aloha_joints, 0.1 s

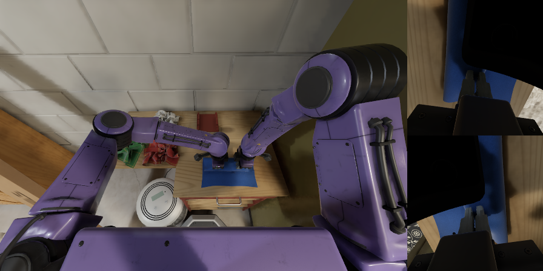R joints 133 -9 6 121 26 -14 -97, 397 -179 885, 0 5 -100, 100 0 0, 8. L joints 90 6 67 94 -71 -75 20, 398 -68 885, 0 -6 -100, -100 0 0, 8. Torso joints 824. Base. Head 0 54. Camera 122 0 1530, 58 0 -81, 0 -100 0
[1.568, 0.105, 1.162, 1.647, -1.245, -1.305, 0.343, 0.09, 2.326, -0.158, 0.103, 2.104, 0.447, -0.248, -1.697, 0.08, 0.824, 0.000, 0.000, 0.000, -0.001, 0.949]

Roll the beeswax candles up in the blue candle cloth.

[1.566, 0.104, 1.159, 1.649, -1.243, -1.302, 0.343, 0.10, 2.321, -0.154, 0.105, 2.109, 0.444, -0.240, -1.701, 0.09, 0.824, 0.000, 0.000, 0.000, -0.001, 0.946]
